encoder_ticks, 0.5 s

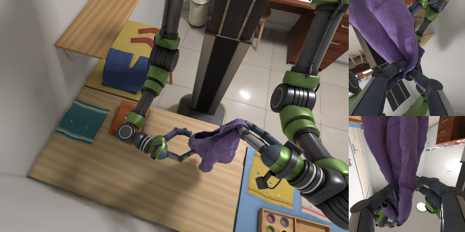R joints 6 19 64 94 -83 168, 539 -42 430, -45 90 -2, -89 -44 -10, 52, tips 0 -35 146, 12 34 146, -12 34 146. L joints 5 36 86 103 -107 165, 524 77 652, -63 -62 -47, 30 -75 59, 0, tips 0 5 146, 12 -5 148, -12 -7 147. Torso joints 844. Base. Camera 727 -52 1081, -39 -11 -91, -30 95 1
2118,2266,2779,3115,1102,3958,52,0,-35,146,12,34,146,-12,34,146,2104,2458,3030,3219,825,3931,0,0,5,146,12,-5,148,-12,-7,147,844,0,0,2048

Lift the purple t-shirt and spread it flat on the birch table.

2107,2252,2799,3116,1114,3964,51,0,-33,146,12,32,146,-12,32,146,2104,2458,3030,3219,825,3931,0,0,-21,131,12,15,137,-12,13,137,844,0,0,2048
